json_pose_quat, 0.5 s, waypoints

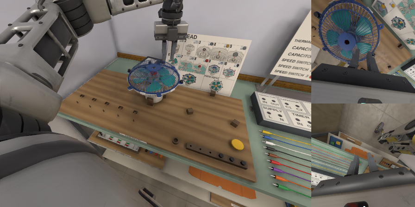R 209 -366 262, 1 -1 -100, -76 65 -1, 25. L 531 248 256, 0 1 -100, 61 -79 -1, 22. Base. Head 32 47. Camera 108 42 477, 58 36 -73, 53 -85 0
{"right": {"position": [0.209, -0.366, 0.262], "rotation": [0.002, -0.419, 0.908, -0.005], "gripper": 0.025}, "left": {"position": [0.531, 0.248, 0.256], "rotation": [0.003, -0.946, -0.323, -0.001], "gripper": 0.022}, "base": [0.000, 0.000, 0.000], "head": [0.561, 0.819]}

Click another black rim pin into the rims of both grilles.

{"left": {"position": [0.439, 0.068, 0.225], "rotation": [0.000, -0.956, -0.292, 0.002]}}
